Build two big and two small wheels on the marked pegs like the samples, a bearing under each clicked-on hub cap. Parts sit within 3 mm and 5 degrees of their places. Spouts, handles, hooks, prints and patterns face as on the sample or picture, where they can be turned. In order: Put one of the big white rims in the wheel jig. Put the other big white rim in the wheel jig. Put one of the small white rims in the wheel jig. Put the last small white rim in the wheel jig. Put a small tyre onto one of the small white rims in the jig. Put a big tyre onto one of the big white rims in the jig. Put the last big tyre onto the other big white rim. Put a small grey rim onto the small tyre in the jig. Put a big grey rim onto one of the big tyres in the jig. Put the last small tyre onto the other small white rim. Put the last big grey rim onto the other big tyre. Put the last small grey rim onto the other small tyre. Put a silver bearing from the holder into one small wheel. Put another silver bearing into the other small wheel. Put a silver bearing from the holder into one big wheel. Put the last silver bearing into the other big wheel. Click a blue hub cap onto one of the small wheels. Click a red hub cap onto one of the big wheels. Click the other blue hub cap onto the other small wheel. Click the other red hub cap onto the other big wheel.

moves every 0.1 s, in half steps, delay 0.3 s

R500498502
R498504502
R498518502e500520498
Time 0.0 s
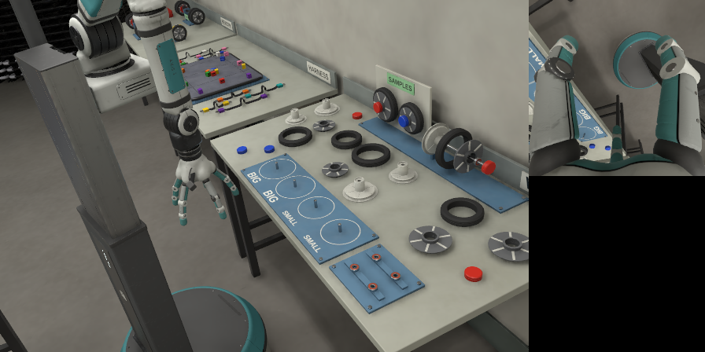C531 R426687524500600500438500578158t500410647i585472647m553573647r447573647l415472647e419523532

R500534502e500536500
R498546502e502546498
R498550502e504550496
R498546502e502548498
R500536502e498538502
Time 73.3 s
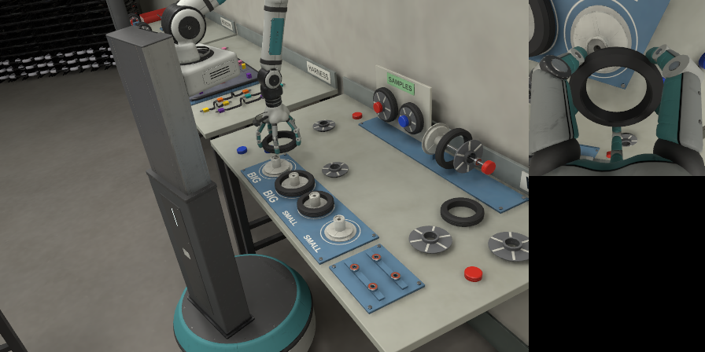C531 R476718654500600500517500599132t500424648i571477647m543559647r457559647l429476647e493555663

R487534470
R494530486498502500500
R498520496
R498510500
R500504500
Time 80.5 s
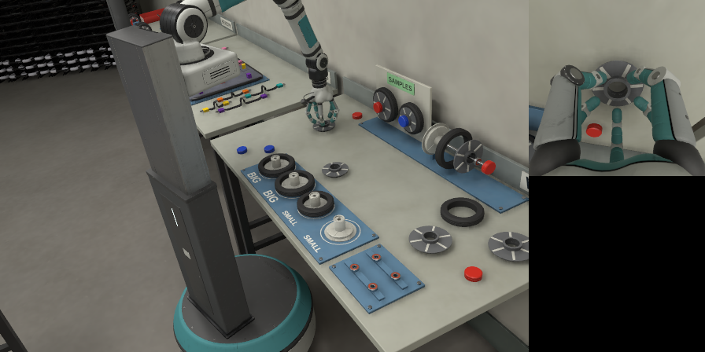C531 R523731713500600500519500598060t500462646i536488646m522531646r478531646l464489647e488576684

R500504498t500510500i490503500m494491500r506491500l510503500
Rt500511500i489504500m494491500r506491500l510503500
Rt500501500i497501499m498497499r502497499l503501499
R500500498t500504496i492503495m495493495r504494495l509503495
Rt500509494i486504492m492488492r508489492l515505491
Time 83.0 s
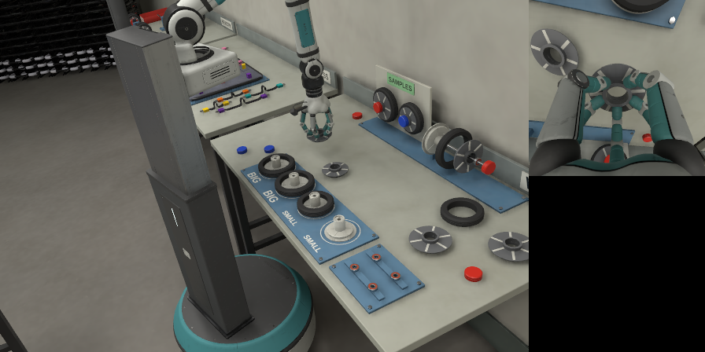C531 R514715654500600500536500593040t500471645i528491646m516523646r484522645l473491646e496552651

R485498396500508500500
R487496398500508500500i486505493m493487493r507490495
R487496398500510500500
R487496398500510500500
R487496398500508500500
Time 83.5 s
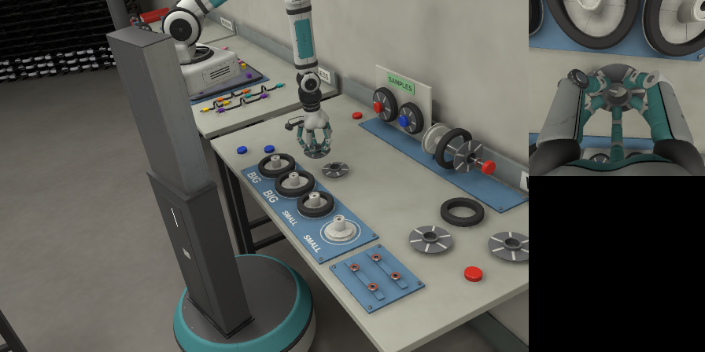C531 R510715625500600500543500590040t500471645i528491646m516523646r484522645l473491646e499551628

R487496396500508500500
R487498396500508500500
R487498398500508500500
R489498404500508500500
R491498414502508500500
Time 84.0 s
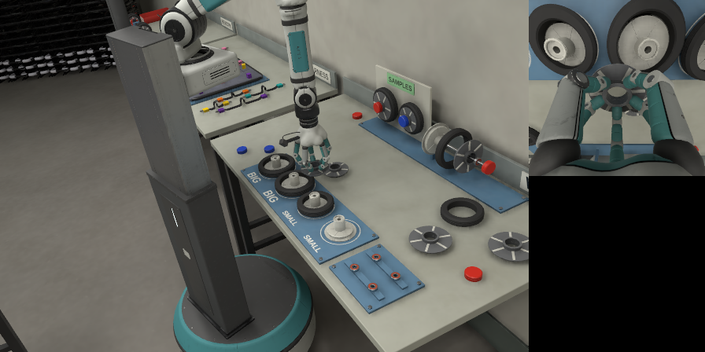C531 R505715597500600500551500586040t500471645i528491645m517523645r484522645l473491646e495551603

R492500430502506500500
R492502448500504500500
R493506470
R496508488
R498508498
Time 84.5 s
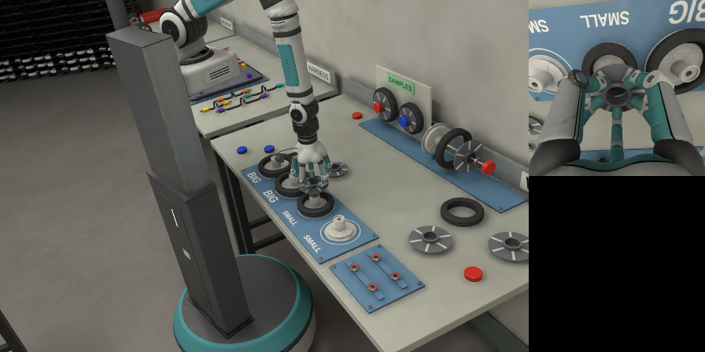C531 R502716574500600501557499582040t500471645i528491645m517523645r484522645l473491646e487553585

hold
hold
hold
hold
hold
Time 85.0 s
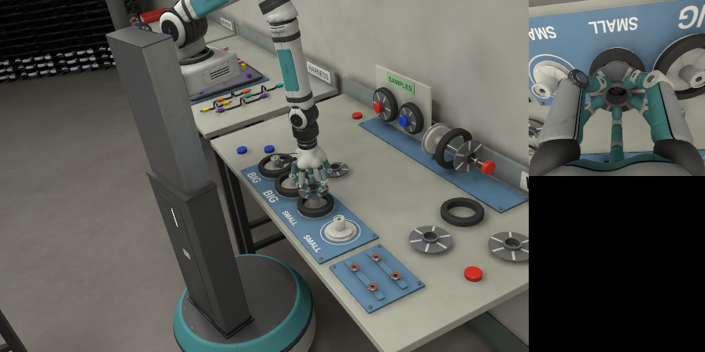C531 R502718571500600500557500582040t500471645i528491645m517523645r484522645l473491646e486555582

R498500502
R498500504
R498498504
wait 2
R498506502m494487494r506490496l514503494
R500514502
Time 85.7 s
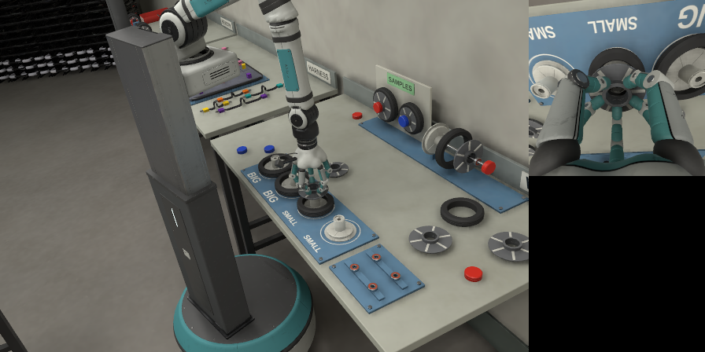C531 R502718571500600500557500582040t500471645i528491645m517523645r484522645l473491646e486555582

R500518500
R498520500
R498524500
R498528502t500507497i489504495m495490495r505493496l511503495
R500524502t500502499i496501499m498497499r502497499l504501499
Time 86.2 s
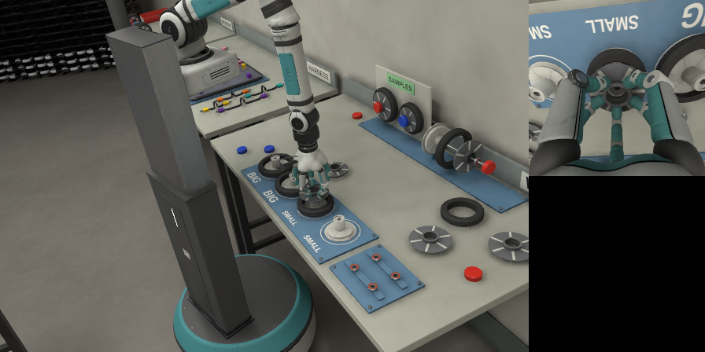C531 R502721571500600500557500582040t500471645i528491645m517523645r484522646l473491646e487558581

R498516502t500499500i501500500m500501500r500501500l499500500
R498508502
hold
Rm500499500
Rr500499500
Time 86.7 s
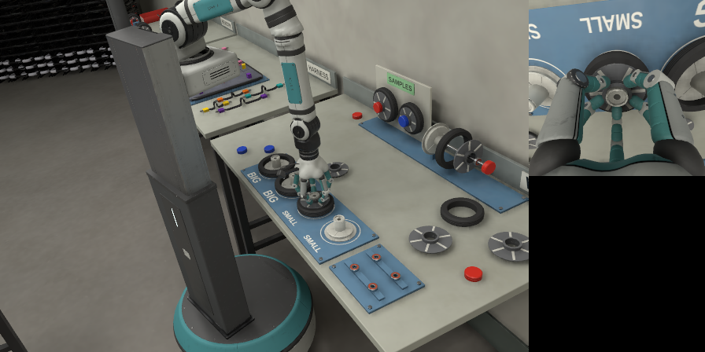C531 R502727571500600500557500582043t500470646i529490646m517524646r483523646l472490646e489564580

R498498500t500499500i501500500m501500500r499501500l499499500
Rt500495500i505499500m504504500r496504500l495498500
R498496500t500492500i507498500m505506500r494507500l492497500
R498494502t500494500i505498500r496506500l493498500
R498490502t500497501i502499501l496499501
R498482502r499501501
R502472502m500501501
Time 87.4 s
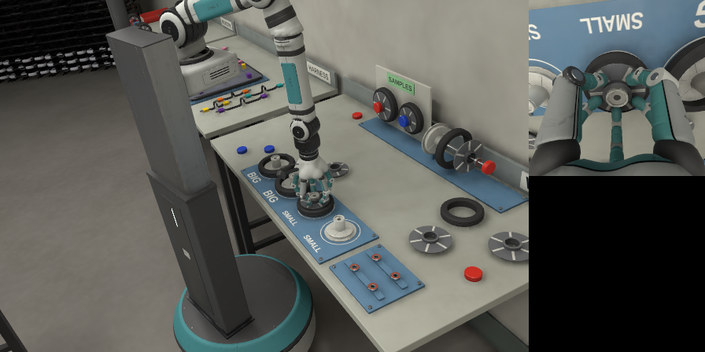C531 R502727571500600500557500582055t500464646i534489646m521528646r479528646l467488646e489564580

R516466506
R536468511
R565478518
R587490523
R597496527
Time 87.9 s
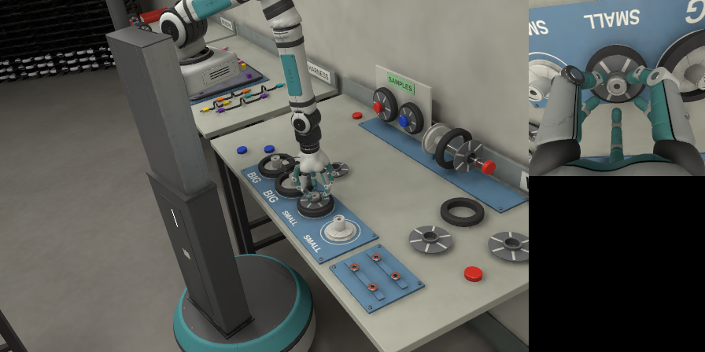C531 R505721572500600500557500582060t500462647i535488647m522531647r477530647l464488647e488559582

R599498527
R599498527
R599496525i501500500
R597498525
R597498527
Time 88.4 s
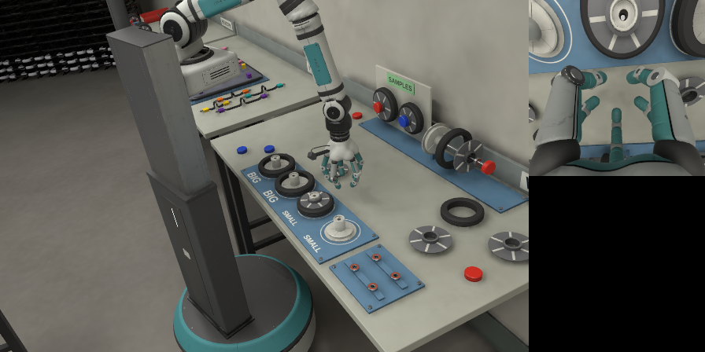C531 R530719578500600500557500582060t500462647i535488647m522531647r477530647l464488647e495561593

R599502527
R597506525
R589512523
R577516520
R554524514
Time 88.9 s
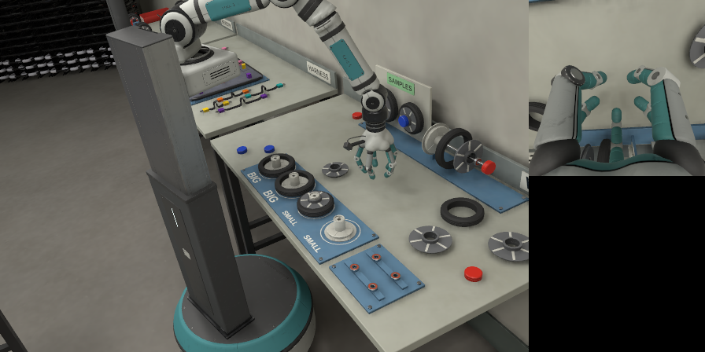C531 R558720586499600500557500582060t500462647i536488647m522531647r477530647l464488647e502571602

R536528509
R518524505
R504516502
R498508500
R496504500
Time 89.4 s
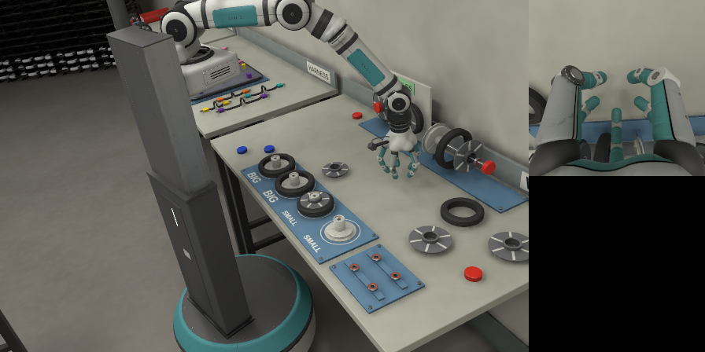C531 R575726590499600500557500582060t500462647i536488647m522531647r477530647l464488647e506589607

R498500500
hold
hold
hold
hold
hold
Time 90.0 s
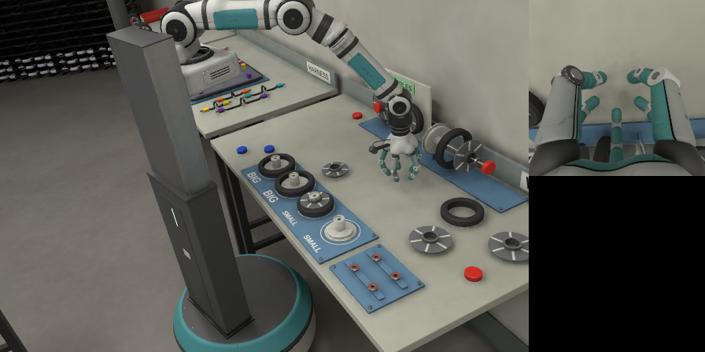C531 R575728590500600500557500582060t500462647i536488647m522531647r477530647l464488647e506592607

R496496500
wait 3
B499499500
R498498500 B498494500
B497488500
B495481500
B493475500
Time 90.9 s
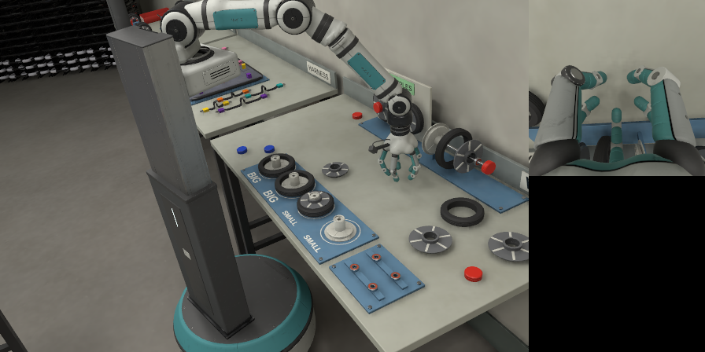C531 R575728590500600500557500582060t500462647i536488647m522531647r477530647l464488647e506592607

B492469500
B491464500
B489460500
B488456500
B488453500
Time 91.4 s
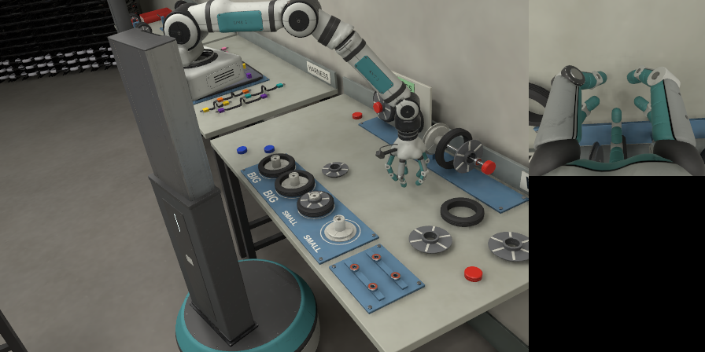C531 R579728579500600500557500582060t500462647i536488647m522531647r477530647l464488647e511592596

B487450500
B486448500
B486447500
B486446500
B486446500
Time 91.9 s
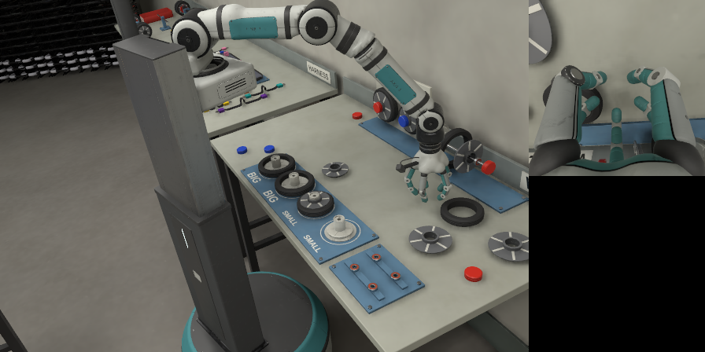C531 R590728555500600500557500582060t500462647i536488647m522531647r477530647l464488647e521592572

B486447500
B486449500
B487452500
B488455500
B489459500
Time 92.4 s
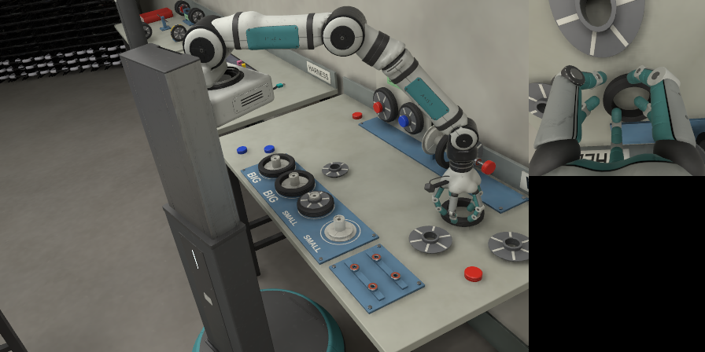C531 R603728527500600500557500582060t500462647i536488647m522531647r477530647l464488647e534592544

B490463500
B491468500
B493474500
B495480500
B496486500
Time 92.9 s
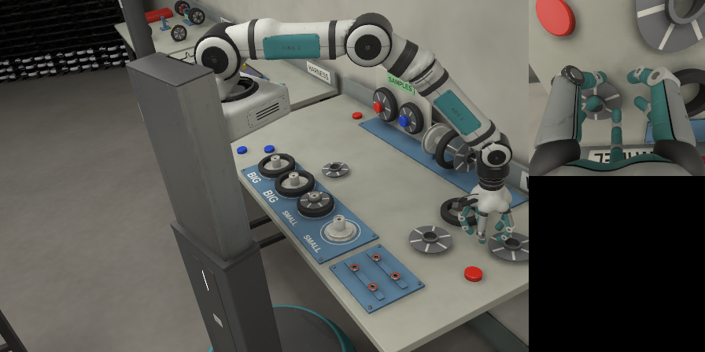C531 R613728504500600500557500582060t500462647i536488647m522531647r477530647l464488647e544592521

B498492500
hold
hold
R504488504
R512482506
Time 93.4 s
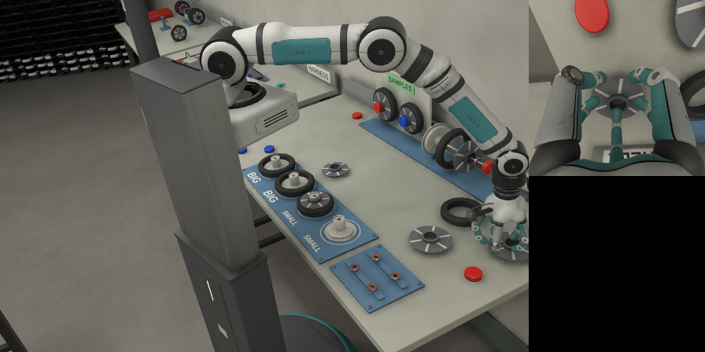C531 R617728494500600500557500582060t500462647i536488647m522531647r477530647l464488647e548592512

R522484507
R530490511
R532498515
R526502513
R514508508
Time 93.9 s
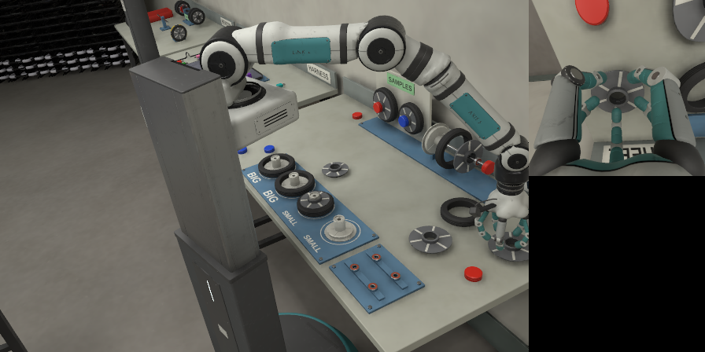C531 R620726496500600500557500582060t500462647i536488647m522531647r477530647l464488647e548592513

R506510504
R502508502
R498504500
hold
hold
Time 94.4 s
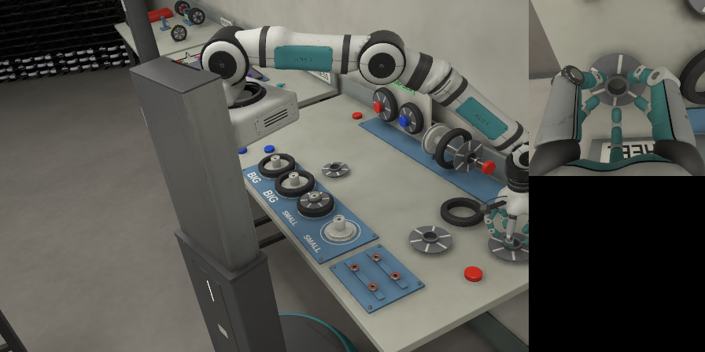C531 R626728498500600500557500582060t500462647i536488647m522531647r477530647l464488647e548601515

hold
R498504500
R498512500
R498518500
R498518500t500502500i498501500m499498500r502498500l502501500
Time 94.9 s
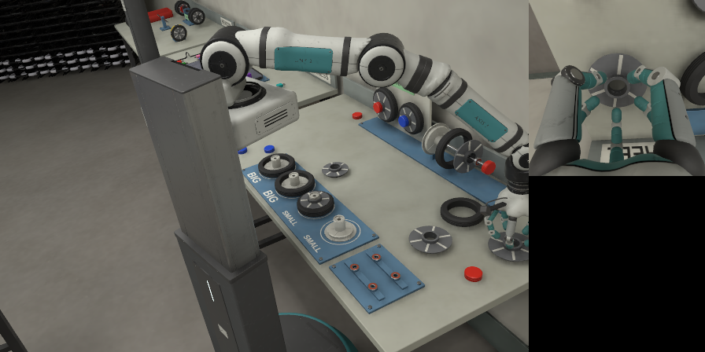C531 R626728498500600500557500582060t500462647i536488647m522531647r477530647l464488647e548602515

R496516502t500505500i495502500m497495500r504495500l505502500
R498510502t500509500i491503500m495492500r506493500l509503500
R498504500t500511500i489503500m493491500r507491500l511504500
Rt500508500i490503500m496495500r504495500l507503500
Rt500499500i494502500m499499500r501499500l506502500
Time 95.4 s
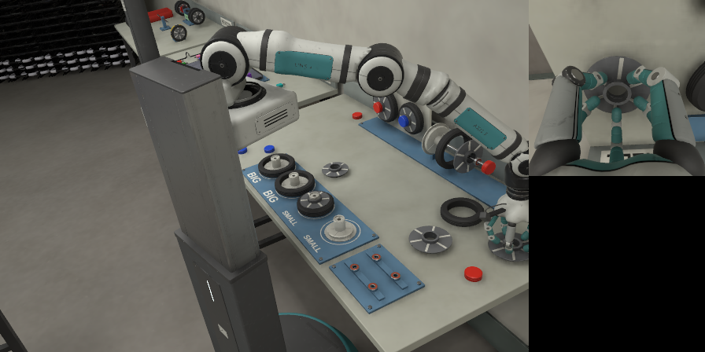C531 R626733498500600500557500582056t500464647i535489647m521529647r479529647l466488647e547608515

Rt500505497i494502496m495493496r505493496l507502496
Rt500510495i488504493m492488493r509487493l513504493
Rt500514494i483505491m489484491r512484491l518505491
R498496500
R496488500l517505492
